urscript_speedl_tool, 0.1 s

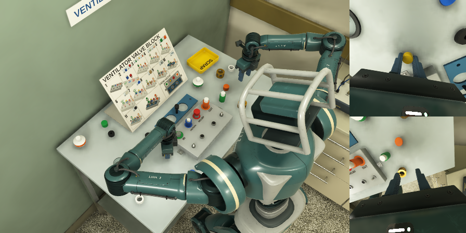R 318 1147 1037, 0 100 1, 75 -1 66, 41. L -41 1283 707, 0 100 0, -10 0 99, 26. Base. Camera 1299, 0 82 58, 100 1 0

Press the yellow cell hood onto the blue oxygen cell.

speedl(in_tool([0.000, 0.000, 0.000, 0.00, 0.00, 0.00]), a=5) # right
rq_move(159) # right
speedl(in_tool([-0.010, 0.004, -0.095, 0.00, 0.00, 0.00]), a=5) # left
rq_move(220) # left
set_base([0.000, 0.000, 0.00])
